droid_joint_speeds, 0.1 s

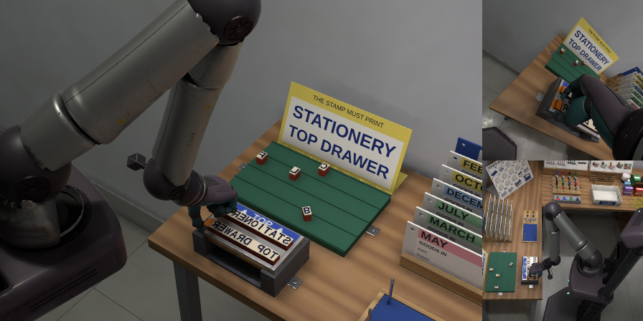R joints 22 57 15 138 -8 -47 -24, 374 25 68, 0 0 -100, 97 24 0, 18, tips 15 23 125, 15 70 125, 6 44 74, -10 40 66, -21 39 60. Torso joints 816. Base. Camera -167 -778 1087, 46 59 -67, 77 -63 -3

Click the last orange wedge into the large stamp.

[0.00, 0.00, 0.00, 0.00, 0.00, 0.00, 0.00, 0.80, 0.000, 0.000, 0.000, 0.000, 0.000, 0.000, 0.000, 0.000, 0.000, 0.000, 0.000, 0.000, 0.000, 0.000, 0.000, 0.000, 0.000, 0.000, 0.00]
